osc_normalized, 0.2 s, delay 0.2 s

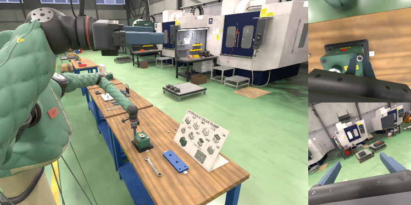R 600 -456 873, 100 3 -7, 2 -99 -11, 110. L 536 384 99, 0 0 -100, 4 100 0, 16. Base. Camera 539 -869 881, 12 91 -38, 99 -15 -5

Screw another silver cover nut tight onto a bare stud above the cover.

[0.000, 0.000, 0.000, 0.000, 0.000, 0.000, -1.00, -0.001, -0.002, -0.001, 0.000, 0.001, -0.100, 0.77, 0.000, 0.000, 0.000]
